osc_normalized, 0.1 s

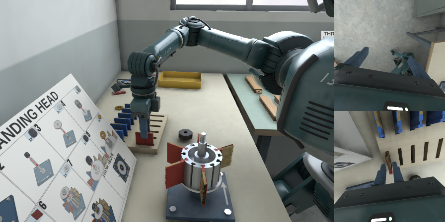R 462 -185 68, 0 -1 -100, -27 -96 1, 19. L -3 561 175, -1 0 -100, 84 -54 -1, 110. Base. Camera 472 428 449, -11 -88 -45, -99 12 0

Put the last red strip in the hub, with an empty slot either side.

[0.003, -0.002, -0.012, 0.000, 0.000, 0.000, 1.00, 0.000, 0.000, 0.000, 0.000, 0.000, 0.000, -1.00, 0.000, 0.000, 0.000]
